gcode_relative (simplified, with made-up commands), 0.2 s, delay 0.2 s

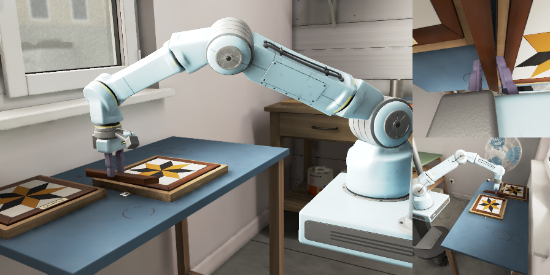R 622 338 848, -1 1 -100, 7 -100 -1, 24. Camera -136 1040 1146, 54 -81 -22, -84 -55 -4

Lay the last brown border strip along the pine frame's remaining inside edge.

G91 G1 X7.9 Y-17.2 Z0.6 A0.1 B-0.4 C8.6 S18.1
